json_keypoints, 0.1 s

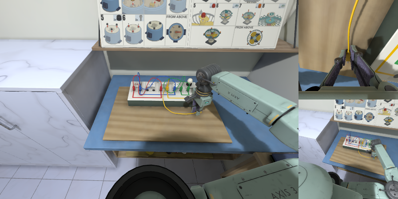R 643 -251 842, 4 -11 -99, 96 28 0, 12. Base. Camera 237 2 1348, 70 2 -72, 2 -100 0
{"arm": {"points": [638.5, -237.3, 961.5, 627.8, -255.6, 842.4, 658.0, -246.6, 842.4]}, "base": [0.0, 0.0, 0.000]}

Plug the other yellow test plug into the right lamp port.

{"arm": {"points": [638.7, -241.9, 990.6, 633.5, -254.8, 871.0, 652.7, -249.2, 871.3]}}
